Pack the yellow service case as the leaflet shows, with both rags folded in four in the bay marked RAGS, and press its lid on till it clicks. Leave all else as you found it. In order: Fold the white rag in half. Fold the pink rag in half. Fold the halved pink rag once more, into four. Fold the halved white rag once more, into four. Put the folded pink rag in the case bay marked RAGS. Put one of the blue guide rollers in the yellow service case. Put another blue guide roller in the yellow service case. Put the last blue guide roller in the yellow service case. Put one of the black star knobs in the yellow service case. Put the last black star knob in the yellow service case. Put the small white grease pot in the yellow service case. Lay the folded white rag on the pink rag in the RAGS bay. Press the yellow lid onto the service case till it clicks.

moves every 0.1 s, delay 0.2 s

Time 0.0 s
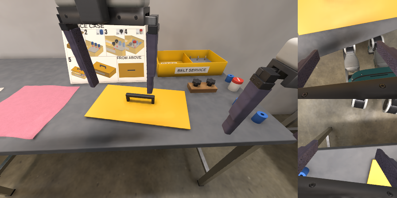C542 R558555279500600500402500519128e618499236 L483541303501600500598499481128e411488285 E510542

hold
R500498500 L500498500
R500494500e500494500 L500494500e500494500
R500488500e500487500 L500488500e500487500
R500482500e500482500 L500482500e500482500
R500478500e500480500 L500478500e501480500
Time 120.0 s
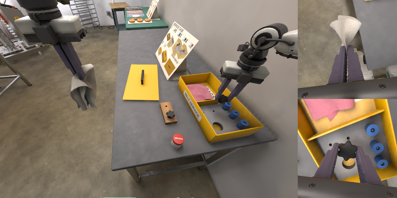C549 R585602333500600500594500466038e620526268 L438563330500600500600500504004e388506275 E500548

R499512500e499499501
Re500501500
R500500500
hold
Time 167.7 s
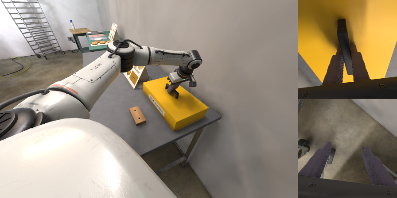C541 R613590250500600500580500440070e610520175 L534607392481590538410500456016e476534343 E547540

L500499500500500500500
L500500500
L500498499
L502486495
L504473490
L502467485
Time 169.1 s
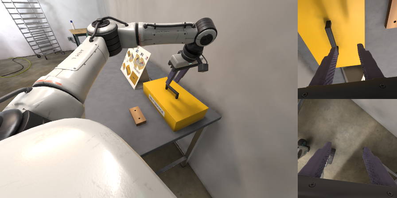C541 R613591250500600500580500440070e610520176 L529577372482590539410501457045e466520343 E547540

hold
hold
hold
hold
L501501500
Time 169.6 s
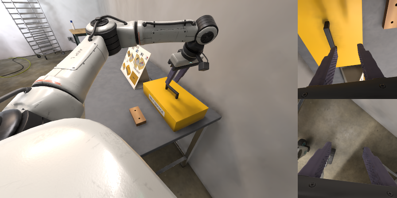C541 R613591250500600500580500440070e610520175 L529577372482591538410500456045e466520343 E547540

hold
hold
hold
hold
hold
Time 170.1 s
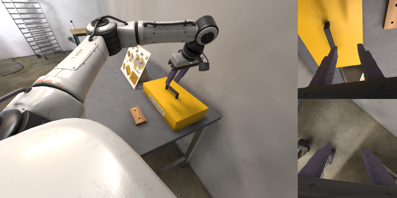C541 R613591250500600500580500440070e610520175 L529577372481591538410500456045e467520343 E547540

hold
hold
hold
hold
hold
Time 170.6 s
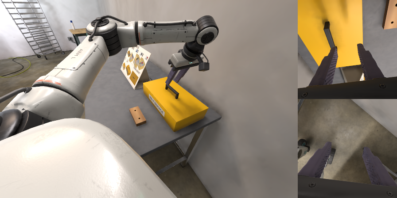C541 R613591250500600500580500440070e610520175 L529577372482591538410500456045e467520343 E547540

done
